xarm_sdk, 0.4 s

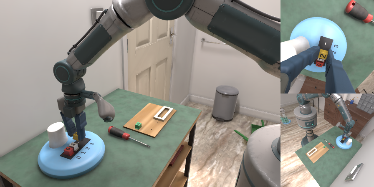R 630 309 87, -1 0 -100, -91 -42 1, 23. Base. Camera 29 568 551, 66 -61 -43, -67 -74 1
arm.set_servo_cartesian([630.5, 309.4, 87.4, 179.4, 0.0, -65.1])
arm.set_gripper_position(214)
base.move(0.0, 0.0, 0.0)

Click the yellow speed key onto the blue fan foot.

arm.set_servo_cartesian([631.2, 309.3, 85.0, 179.4, 0.0, -65.1])
arm.set_gripper_position(0)
base.move(0.1, 0.0, 0.0)
